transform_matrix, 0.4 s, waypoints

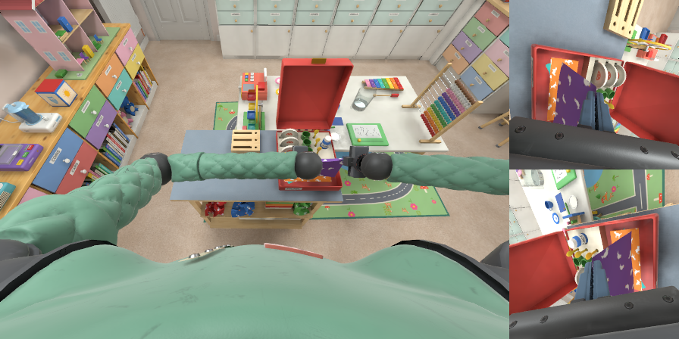R 557 -378 976, 62 0 -78, -78 1 -62, 2. L 558 -167 977, 62 -1 -79, 79 -1 62, 2. Base. Head 0 60. Camera 128 -7 1652, 49 0 -87, 0 -100 0
right matrix: -0.007 -0.782 0.623 0.557 -1.000 0.006 -0.004 -0.378 -0.001 -0.623 -0.782 0.976; gripper: 0.002
left matrix: 0.012 0.787 0.616 0.558 1.000 -0.010 -0.006 -0.167 0.001 0.616 -0.787 0.977; gripper: 0.002
base: 0.000 0.000 0.000
head: 0.000 1.051

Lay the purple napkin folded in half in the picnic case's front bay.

right matrix: -0.007 -0.780 0.626 0.556 -1.000 0.005 -0.005 -0.379 0.001 -0.626 -0.780 0.963
left matrix: 0.005 0.783 0.622 0.556 1.000 -0.003 -0.004 -0.167 -0.001 0.622 -0.783 0.964; gripper: 0.000
base: 0.000 -0.001 0.000
